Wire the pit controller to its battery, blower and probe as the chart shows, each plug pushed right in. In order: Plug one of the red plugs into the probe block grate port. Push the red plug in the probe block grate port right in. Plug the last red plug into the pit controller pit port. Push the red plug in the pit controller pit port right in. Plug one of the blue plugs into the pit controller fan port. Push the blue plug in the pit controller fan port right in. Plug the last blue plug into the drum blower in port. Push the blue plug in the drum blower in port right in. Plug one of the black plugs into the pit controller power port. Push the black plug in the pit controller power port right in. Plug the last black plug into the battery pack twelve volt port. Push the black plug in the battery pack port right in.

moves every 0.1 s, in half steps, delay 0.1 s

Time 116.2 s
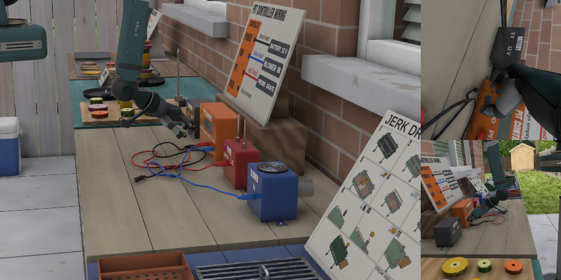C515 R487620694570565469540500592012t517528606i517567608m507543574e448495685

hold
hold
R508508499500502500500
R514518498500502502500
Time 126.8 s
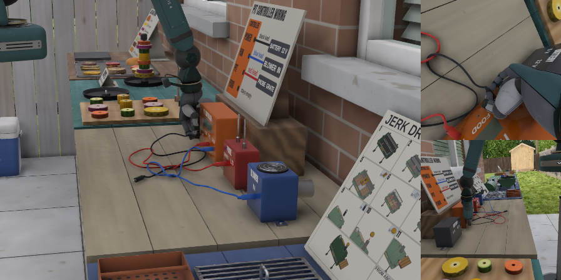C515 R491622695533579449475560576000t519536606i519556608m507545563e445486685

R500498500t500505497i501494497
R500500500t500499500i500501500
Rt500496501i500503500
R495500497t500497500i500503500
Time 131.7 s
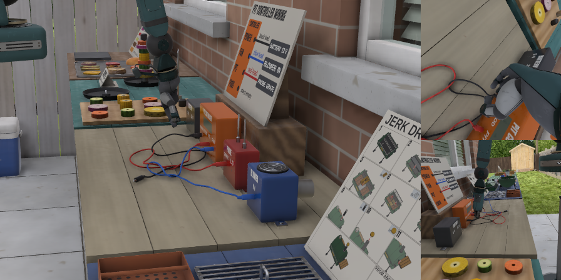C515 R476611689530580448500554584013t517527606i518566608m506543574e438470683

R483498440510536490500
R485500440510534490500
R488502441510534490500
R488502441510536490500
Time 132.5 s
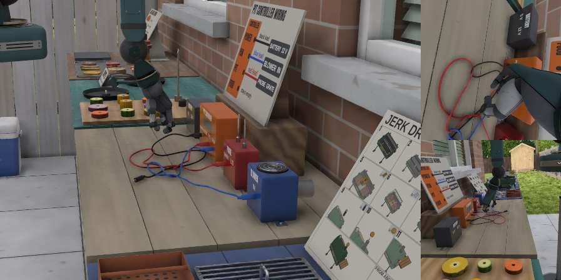C515 R469611665515585450551537578013t517527606i518566608m506543574e441467667

R488502441510534490500
R488500441510534490500
R488500441510534488500
R488500441510534488500
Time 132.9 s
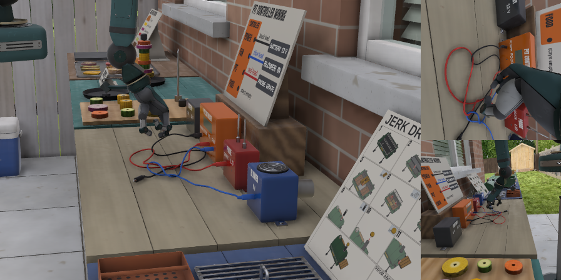C515 R466612653509588453572527564013t517527606i518566608m506543574e442468658

R486500442510536488500
R486500442510534488500
R484502442508534488500
R486502442510534486500
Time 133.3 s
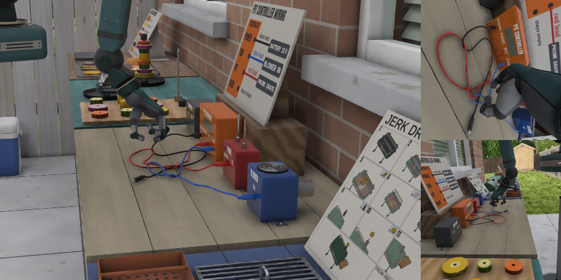C515 R462612641505591458588515545013t517527606i518566608m506543574e443470648

R486504444510534486500
R484508444510534486500
R484514444508534486500
R486518446508532486500
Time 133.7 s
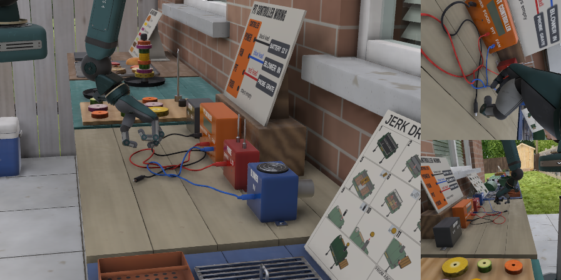C515 R459613630504593464598503521013t517527606i518566608m506543574e444474637

R488518453506528487500
R490514463506522489500
R492510477503514493500
R496506487501508496500
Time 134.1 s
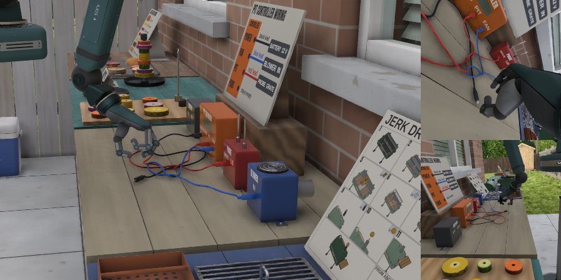C515 R457617622506595468600494502013t517527606i518566608m506543575e444481628

R497504492
hold
R500500498500500500500
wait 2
R517502507498494498500
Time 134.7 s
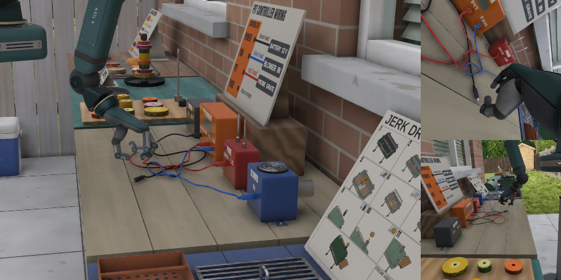C515 R457618620506595468600493499013t517527606i518566608m506543575e444483626

R535508516494486499500
R553514525490478500500
R564516531487474498500
R562514530489476498500
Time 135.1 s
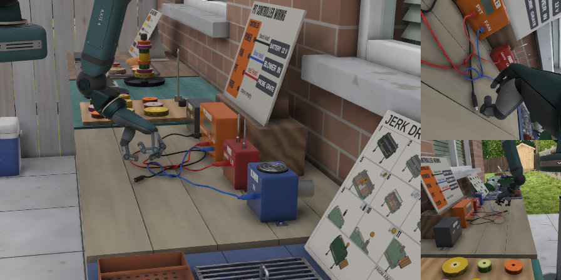C515 R464619623510593465599493509013t517527606i518566608m506543575e446484630

R551510526492482499500
R534506518494488499500
R520504511496492499500
R509502507
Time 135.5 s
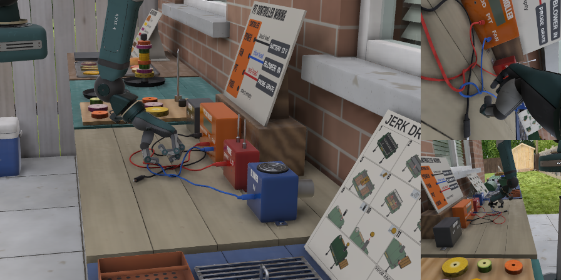C515 R475621627516590460597493524013t517527606i518566608m506543575e449486636

R505502505
hold
hold
hold
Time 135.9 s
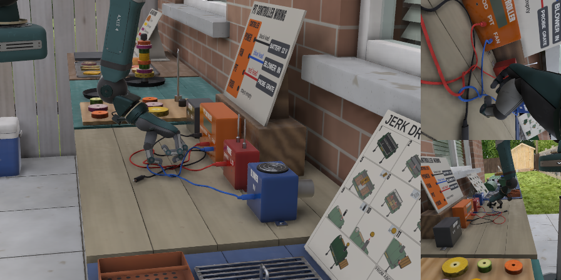C515 R476622628517590460596493525013t517527606i518566608m506543575e449487637

R484500491502506500500
R464500482504512501500
R447502473509518503500
R437504466511524502500
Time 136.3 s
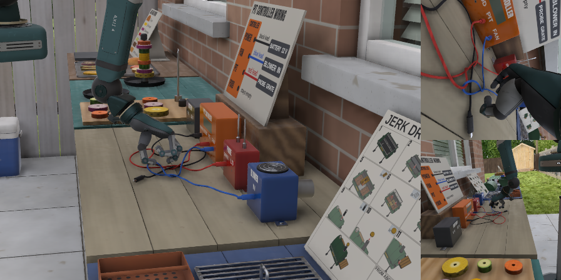C515 R471622626514591462598493520013t517527606i518566608m506543575e449487635

R442516468509522503500
R457528475506518501500
R475534486
R491532495
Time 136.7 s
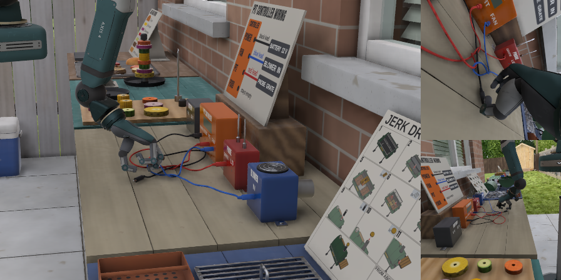C515 R460626621508594466600493505013t517527606i518566608m506543575e447491627

R498524498
R500516498
hold
hold
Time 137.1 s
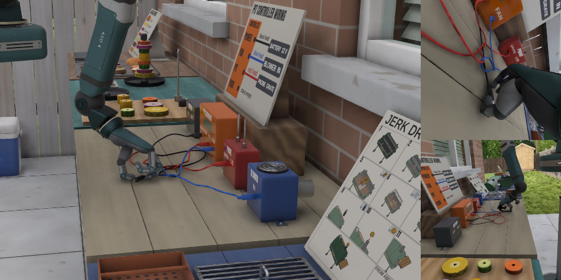C515 R460631620508594466600493504012t517528606i518566608m506543575e448497626

Rt500500501
hold
Rt500504501i500495500
hold
Rt500504500i500495500
Ri501495500
Rt501502500i501495500
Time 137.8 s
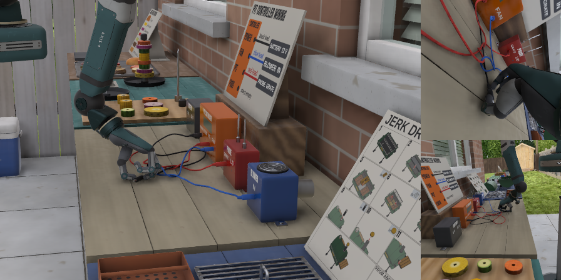C515 R459631620508594466600493504007t517531606i518562608m506543574e448497625

Ri500501500
Rt501505498i501495497m500500498
Rt502512493i502488492m500500497
Rt503517490i504482489m500500497
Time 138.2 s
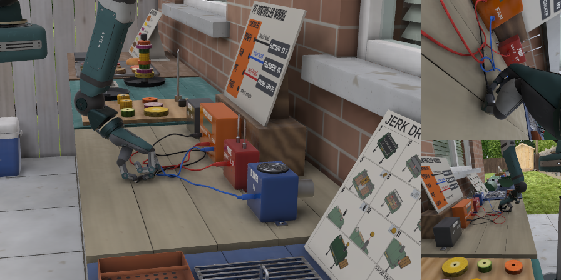C515 R459631620508594466600493504004t517533606i518560607m506543574e448497625

Rt502514492i503487492m500500497
Rt501512494i502489495m500500497
Rt500508497i501493498m500500497
Rt500506497m500500497
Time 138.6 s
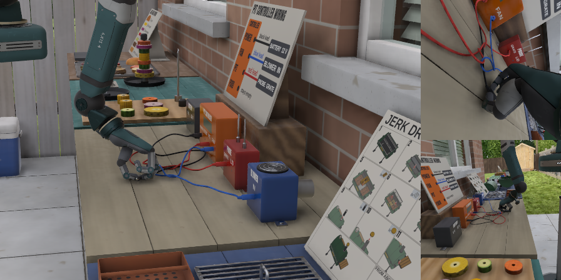C515 R460631620508594466600493504000t518535605i519556606m507543570e448497625

Rm500500497
R500502500m500500497
hold
Rt501507496m500500497
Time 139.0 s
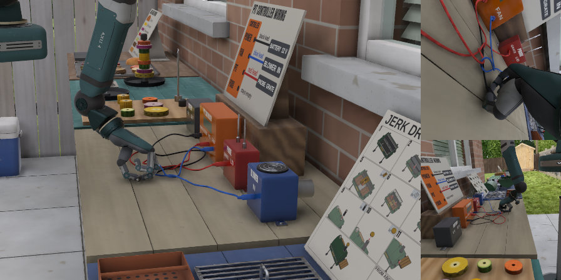C515 R460631620508594466600493504000t518535605i519556607m507543566e448497625

Rt501509495i502491495m500501498
Rt501511494i502489494m500501498
R500498500t502514492i503487492m500501499
R500492500t502515491i503485491
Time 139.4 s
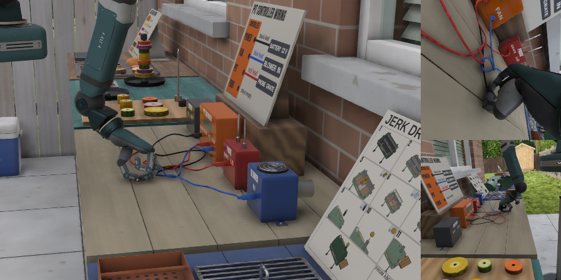C515 R460631620508594466600493504000t517535605i519556607m507544563e448497626

R501480504500498502500
R502466512499494504500t501511494i502489494m500501499
R504452524497486509500t501507497i501493497m500501498
R507442539494476513500m500500499
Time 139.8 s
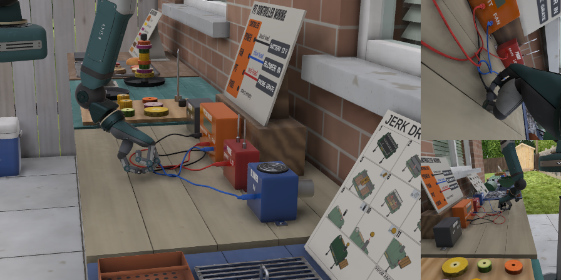C515 R460625622507594465600495508000t517535605i520556607m507545562e448492627

R509446553493470516500i500492496
R509460561493468516500t502508496m500500501
R507476566493466516500
R506488570493466516500
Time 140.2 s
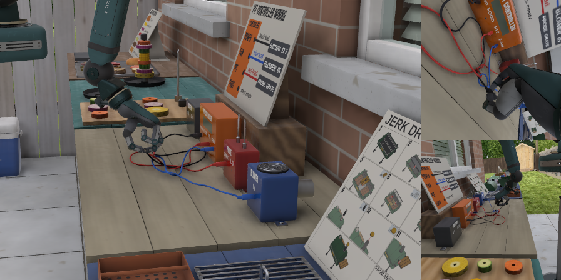C515 R461615633505592461595507529001t517535605i519556607m507545562e445477637

R506496572494466513500t502507497i502493496
R507502574494466511500t502509495i502491494
R507504574494466511500t502508496i502492495
R507502574492466512500
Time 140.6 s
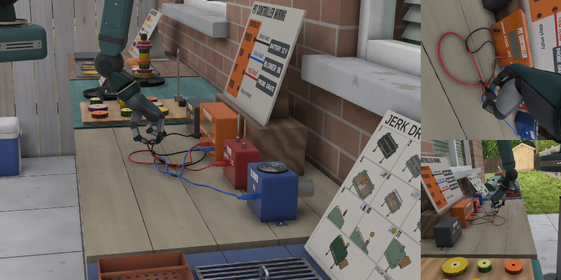C515 R463615648507590458583518552001t517535605i519556607m507545562e445473650

R505502574492464512500t501509495i501491495
R505504576492464512500t501507496i500493496
R503504577494466511500
R505502576493466509500t502508496
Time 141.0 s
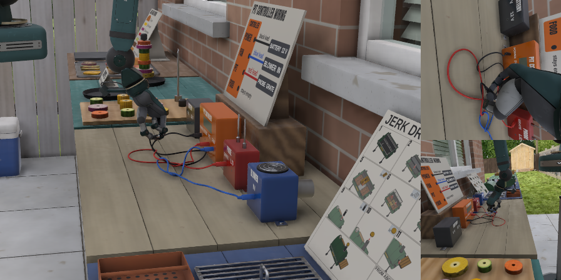C515 R464615662511588454565528570001t517535605i519556607m507545562e444471663

R503502577492466510500t502507497
R504504579492466510500
R504504579492466510500
R504504579492466510500
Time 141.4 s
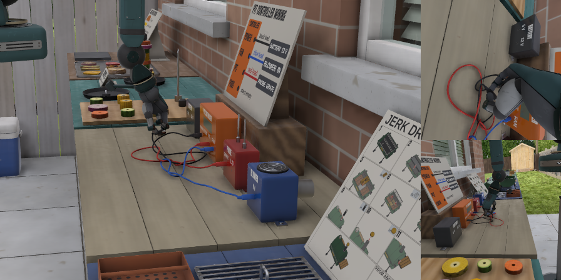C515 R466616678516586452543537582001t517535605i519556607m507545562e441471674

R504502581492466510500
R504504582490464510500
R504504582490464510500
R502504583492466510500t502509495i502491495
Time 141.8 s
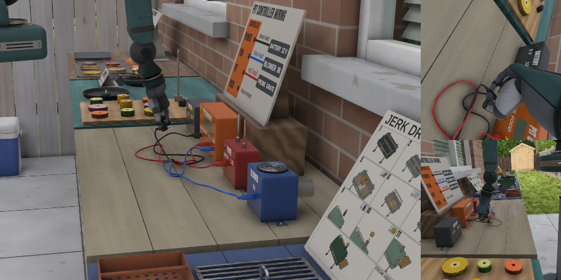C515 R467617694523584451517546587001t517535605i519556607m507545562e438472685

R505504584491466508500t502511494i502490493
R509506588491466508500t502513493i502488492
R513510585491470508500t502515492i503486491
R519514576491476508500t503516491i503485490
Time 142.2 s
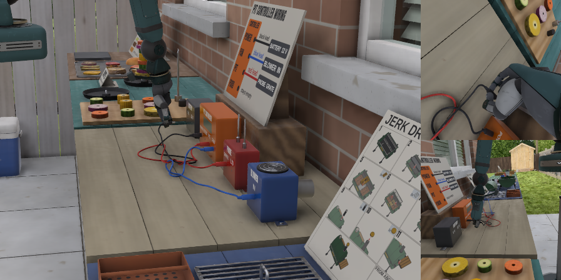C515 R470618712530582452492552585000t517536605i520556607m507545562e435475696

R523516563493482505500t504516491i502484489
R525516550496488503500t504518490i503482488
R521512537498492502500
R514508524498494500500
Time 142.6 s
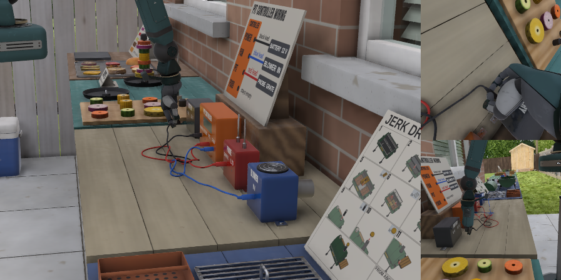C515 R475621724533581452480555581000t517536605i519556607m507545562e434483702

R506506513500496500500
R503502506i504483488
R500500502t504514493i503486491m500500499
Rt503509496i502490494
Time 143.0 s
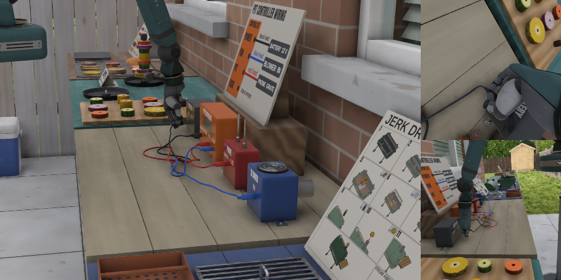C515 R476622727534581453477556580000t516536605i519556608m507545562e434486704

Rt503508497i502491495
hold
Rm500500501
hold
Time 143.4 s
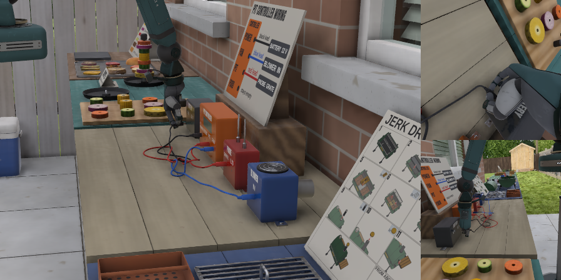C515 R476622727534581453478556580000t517535606i520556608m507545562e434486704

hold
hold
hold
hold
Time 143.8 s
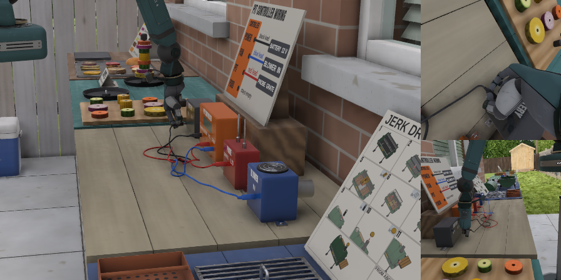C515 R476622727534581453478556580000t517535606i520556608m507545562e434486704

hold
hold
R509500503502508500500
R515502503506514497500
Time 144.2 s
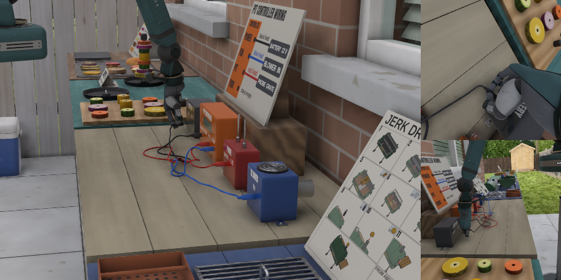C515 R476622727534581453478556580000t517535606i520556608m507545562e434486704

R517502503506512497500
R513502504
R511500504
R509500503
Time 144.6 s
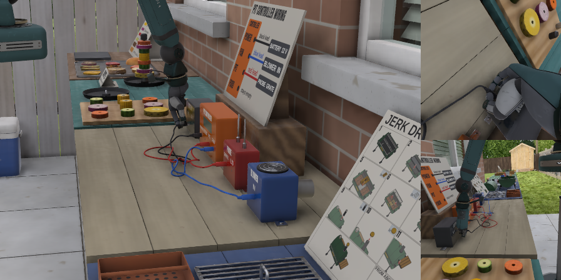C515 R480623728531582452485554583000t517535606i520556608m507545562e435487703

R509498503
R506500501
R506500501
R506498501500500500500
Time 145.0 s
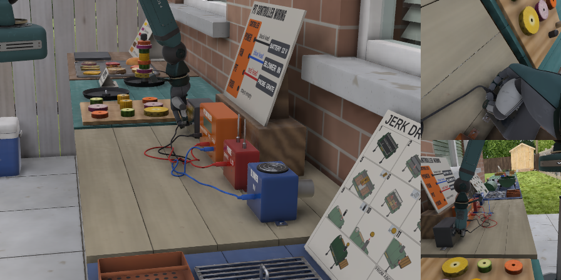C515 R481623728532582452485554583000t517535606i520556608m507545562e435488703

R504498501t503510496i501490494
Rt503512494i501488492
R502500502t503514493i502486491
Rt503516492i502485490
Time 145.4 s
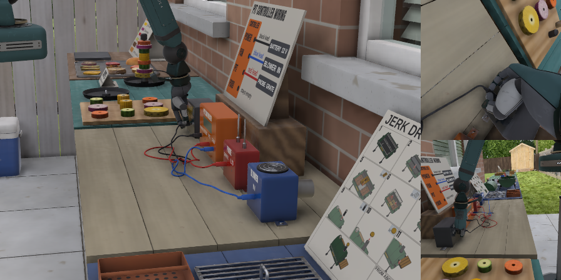C515 R482623728532582452484554583000t518535606i521556608m507545562e436488703

Rt504517490i502483488
Rt504519489i503482486
hold
hold
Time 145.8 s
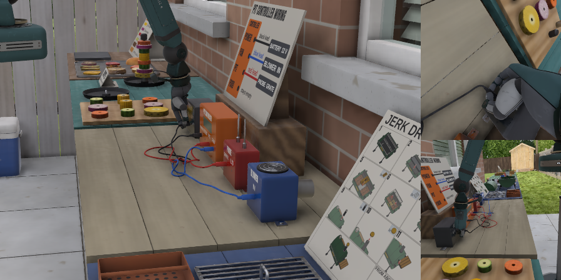C515 R482623728532582452484554583000t518536606i519556608m507545562e436488703

R503494504
R503490506
hold
R505494505
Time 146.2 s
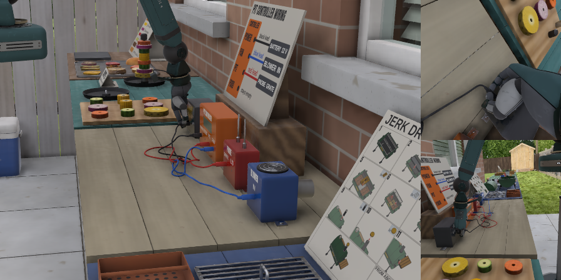C515 R481622729531582452484554583000t518536606i519556608m507545562e436488703

R507496505
R509496505
hold
hold
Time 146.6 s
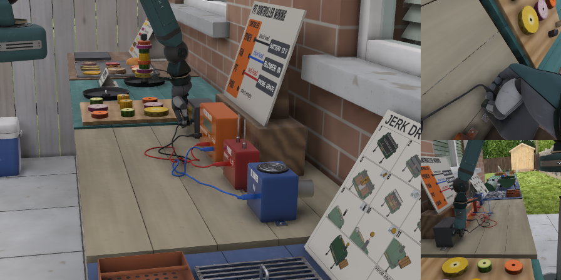C515 R482622729531582452484554582000t518536606i519556608m507545562e436488703

R504496501t503517490i504483487
R500496502t502515492i503485489
Rt503513494i503486491
Rt503512494i503487491
Rt503511495i503488492
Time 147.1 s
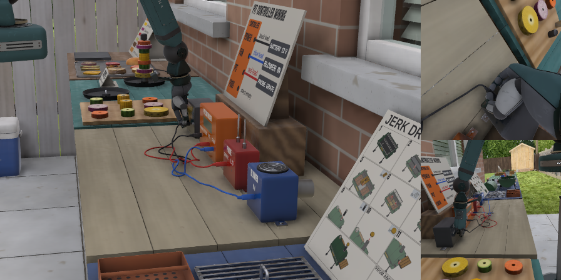C515 R482622729531582452484554583000t518536606i519556608m507545562e436488703

R502498502t503510495
Ri503489493
Rt502509496
Rt503512494i503487491
